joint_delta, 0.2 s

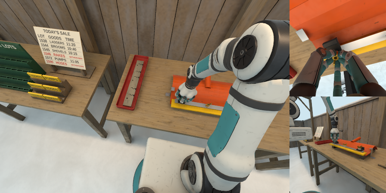R joints -5 23 125 0 33 169, 482 42 108, 0 0 -100, -96 -27 0, 11, tips 0 -20 147, 11 -5 148, 6 7 147, -8 9 148, -19 -6 147. Torso joints 751. Base. Camera 10 201 833, 52 10 -85, 20 -98 0

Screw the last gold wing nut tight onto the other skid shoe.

R500502499500500500503t500498499i502500499m501502500r498502500l498499500 B500500500
